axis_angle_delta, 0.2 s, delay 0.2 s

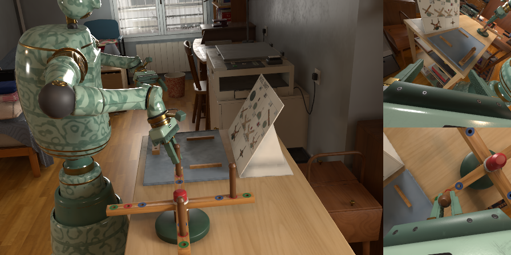R 387 -421 933, 30 -14 -94, -44 -90 -1, 16. L 355 307 947, 41 -78 -47, -85 -51 11, 110. Base. Camera 320 -1533 1486, 10 92 -38, 99 -13 -6

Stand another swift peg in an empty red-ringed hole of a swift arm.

right position: 0.0 0.0 -0.4; gripper: 0.0
left position: 0.0 0.0 0.0
base: 0.0 0.0 0.0
